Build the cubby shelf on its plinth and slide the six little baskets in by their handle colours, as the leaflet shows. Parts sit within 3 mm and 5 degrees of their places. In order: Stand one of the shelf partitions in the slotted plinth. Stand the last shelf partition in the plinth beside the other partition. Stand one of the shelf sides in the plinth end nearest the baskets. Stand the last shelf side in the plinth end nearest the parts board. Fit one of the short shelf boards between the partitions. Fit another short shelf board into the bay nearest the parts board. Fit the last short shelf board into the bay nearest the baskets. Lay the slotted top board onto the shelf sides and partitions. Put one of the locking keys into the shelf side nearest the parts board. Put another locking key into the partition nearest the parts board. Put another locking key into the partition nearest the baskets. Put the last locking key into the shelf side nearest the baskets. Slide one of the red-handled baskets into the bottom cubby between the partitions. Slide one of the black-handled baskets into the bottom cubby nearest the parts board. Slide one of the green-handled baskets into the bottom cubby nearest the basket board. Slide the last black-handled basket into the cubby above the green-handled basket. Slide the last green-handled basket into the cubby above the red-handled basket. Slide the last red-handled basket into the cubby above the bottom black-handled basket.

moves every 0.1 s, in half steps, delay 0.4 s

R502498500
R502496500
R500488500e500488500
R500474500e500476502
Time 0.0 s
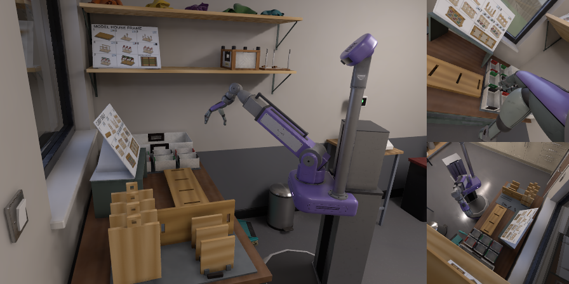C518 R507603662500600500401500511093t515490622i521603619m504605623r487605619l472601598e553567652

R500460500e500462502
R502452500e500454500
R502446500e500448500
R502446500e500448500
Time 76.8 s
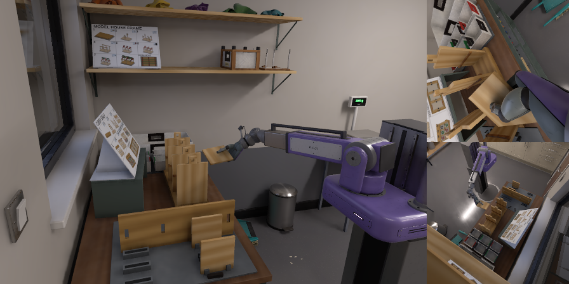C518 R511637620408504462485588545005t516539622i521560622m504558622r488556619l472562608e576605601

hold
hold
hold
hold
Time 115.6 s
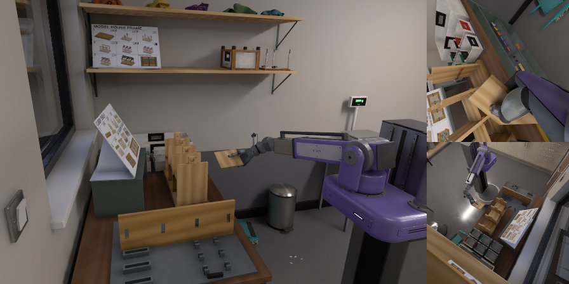C518 R528645628406499466482586547005t515536623i521556621m504556623r487554620l472567608e591617607

B512459501
B515450501
B516445501
B516446500
B515452500
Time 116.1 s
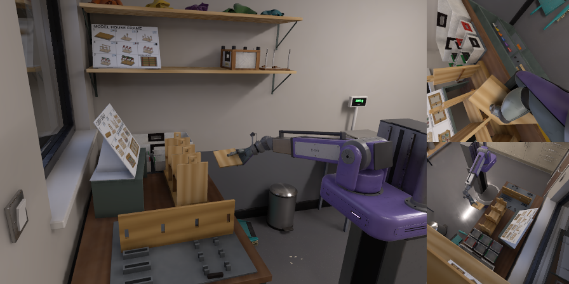C518 R526644632406499466481586547005t515536623i521556621m504556623r487554620l472567608e588617611

B512462501
B507476501
hold
hold
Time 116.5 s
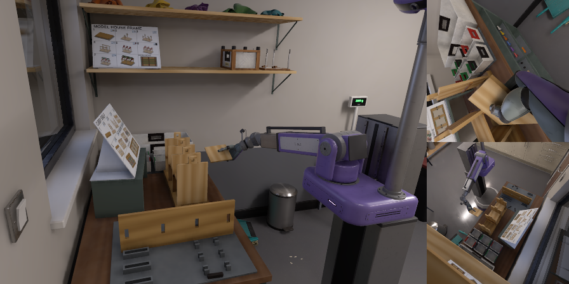C518 R513645652406499465481586547005t515536623i521556621m504556623r487554620l472567608e576617631

hold
hold
hold
hold
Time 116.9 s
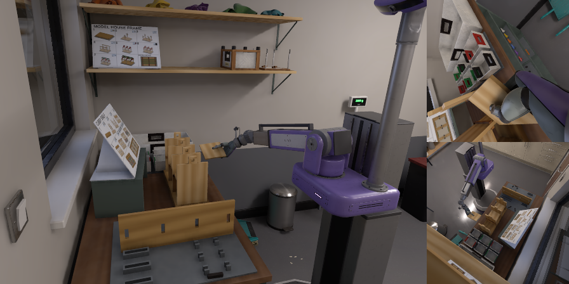C518 R506645662406499465481586547005t515536623i521556621m504556623r487554620l472567608e570617640

hold
R479498493495504503500
R460500488490508506500
R453500484488508505500t500518492m500497498r501496498
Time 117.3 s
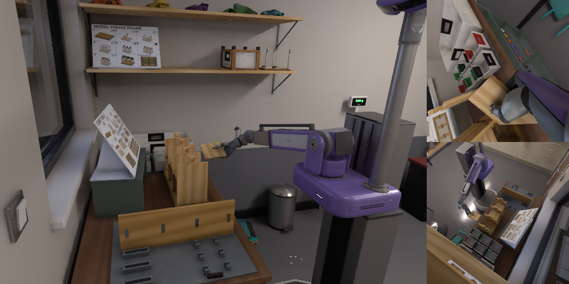C518 R506645661406499465481586547005t515536623i521556621m504556623r487554620l472567608e570617640

R458500485491506504500
R475498492
R491498496
hold
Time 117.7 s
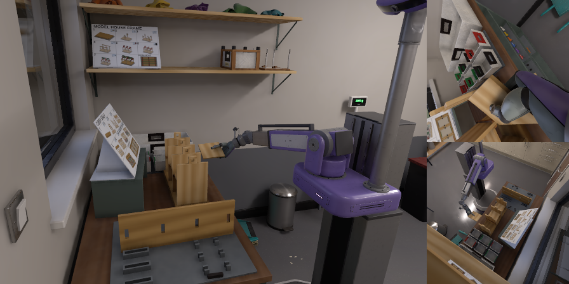C518 R502645660405496468481587545005t515536623i521556621m504556623r487554620l472567608e567618639

hold
hold
hold
R485498494500502502500
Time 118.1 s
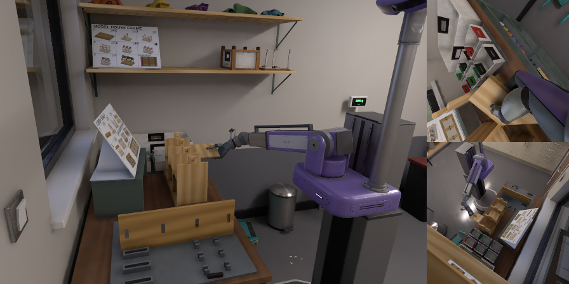C518 R497645659405493470481589542005t515536622i521556621m504556623r488554619l472567608e562619637

R468498490
R452500486500502500500
R448500485500502500500
R443502481492502498500t500518493m500498500r500497499
R441506481484500496500
R435510479479500495500
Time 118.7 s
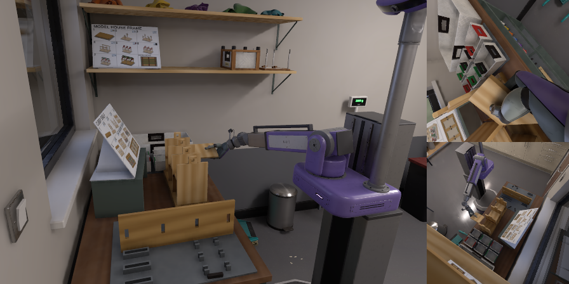C518 R494645658405492471480589541005t515536622i521556621m504556622r488554619l472567608e560619636

R435512479477500494500
R433514479475500492500
R433514479473500491500
R433514479473500491500
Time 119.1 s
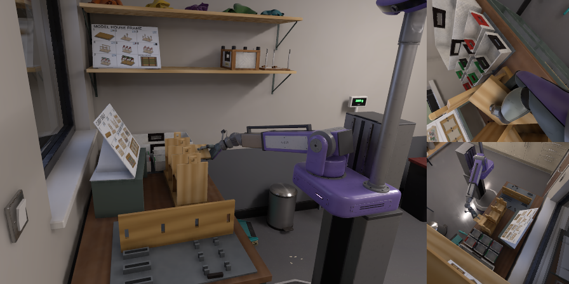C518 R482646654404492472482591537005t515536622i521556621m504556623r487554619l472567608e549620634

R437514480475500494500
R451516483481500495500
R468516490486500497500
R485510494
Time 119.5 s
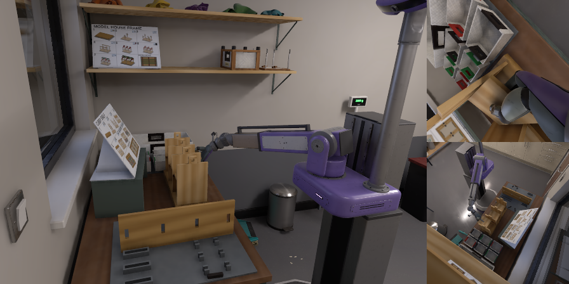C518 R468649650404493474487597520005t515536622i521556621m504556623r487554619l472567608e536621635

R497504497
hold
hold
hold
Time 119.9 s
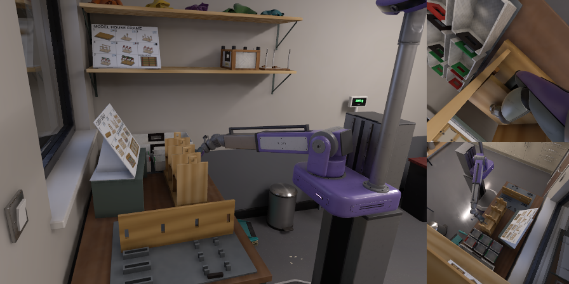C518 R458653647403493475491599506005t515536622i521556621m504556623r487554619l472567608e526623636

hold
hold
R502498499
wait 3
R500504500498498500500
R500510500497496497500
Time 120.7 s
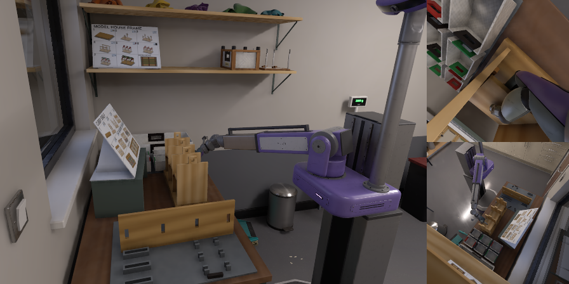C518 R457654647403493475491599505005t515536622i521556621m504556623r487554619l472567608e525623636

R502508500
hold
hold
hold
Rt501509497i500495499m500499499r500498499
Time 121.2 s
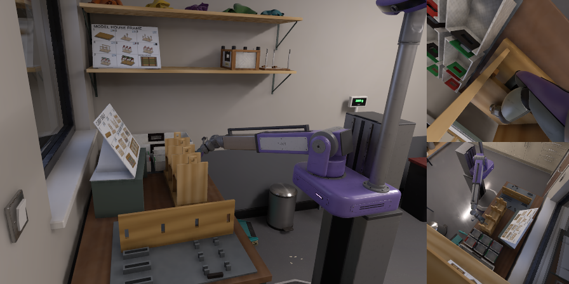C518 R457655647404494474492600504005t515536622i521556621m504556623r487554620l472567608e525624637

Rt501500500i500501500m500500499r500499500
Rt500499500m500501500r500501500l500501500
hold
Rt500500499i500501500m500501500r500501500l500502500
Rt500499499m500502500r500502500l500502500
Rt500495499i500505501m500505500r500505500l500505500
Rt500493500i500509501m500509500r500510500l500508500
Rm500508500r501507499
Rt500498500r500507500
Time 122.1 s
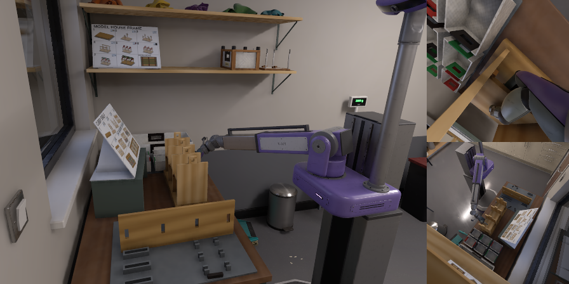C518 R457655647404494473493600504009t515533622i521558622m504557623r487556620l472568608e525624637

Rl501500500
R516498504t500501500l501498500
R543498511l500497500
R570498518l500497500
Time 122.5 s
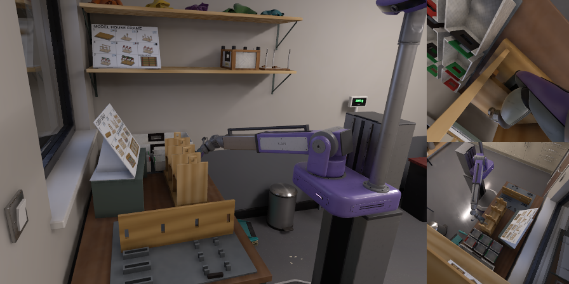C518 R457655647404494473493600504024t515527622i521566623m504566623r488565619l472576608e525624637

R583498521l500498500
R587494516502498499500t500498500i500503500m500502500r500502500l500501500
R585488505505494495500t500497500i500503500m500503500r500503500l500501500
R573476480509490488500i500503500
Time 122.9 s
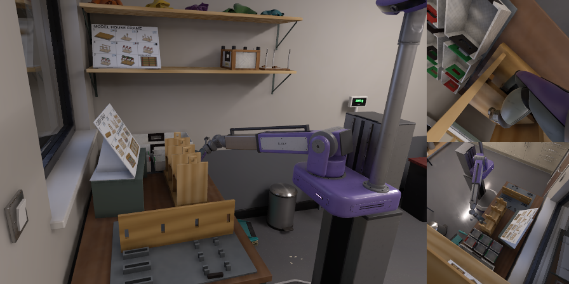C518 R463655649404494473493600504024t515528622i521567623m504567623r487568620l472574608e528624638

R555462448516484479500l500499500
R538452425519478474500
R528448414521476472500
R524446413521476472500i500500499
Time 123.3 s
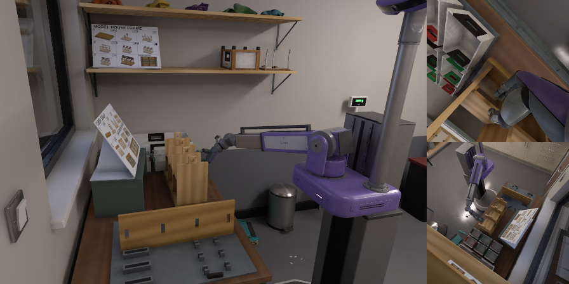C518 R480654651404497471495600506028t515526622i521569624m504569623r487570620l472574608e543623641

R521444408521476474500
R519444410521476474500
R517444407523476475500
R516444407523476475500
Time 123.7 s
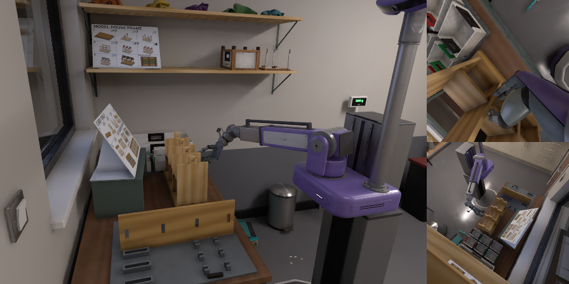C518 R489646636411518459510598520030t515525622i521570624m504570623r487571620l472573608e547608630

R512446406523476475500
R508448405521476474500
R504450402523476475500
R501452401522476477500
